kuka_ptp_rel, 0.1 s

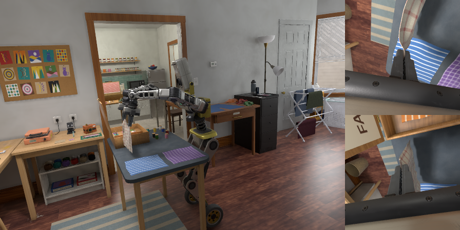R joints 118 6 -119 53 -62 76 -52, 605 -67 1055, 26 1 -97, -97 -4 -26, 2. L joints 119 21 -116 65 111 -77 -49, 596 153 1055, 26 1 -97, -97 -4 -26, 2. Torso joints 368. Base. Camera 817 1611 1416, -35 -91 -21, -93 37 -7

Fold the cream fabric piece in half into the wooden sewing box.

R: PTP_REL {A1 -0.72, A2 -0.12, A3 -0.19, A4 0.01, A5 -0.34, A6 -0.67, A7 0.18}
R: GRIP(0.0)
L: PTP_REL {A1 -0.60, A2 0.05, A3 -0.16, A4 0.28, A5 -0.61, A6 0.69, A7 0.20}
L: GRIP(0.0)
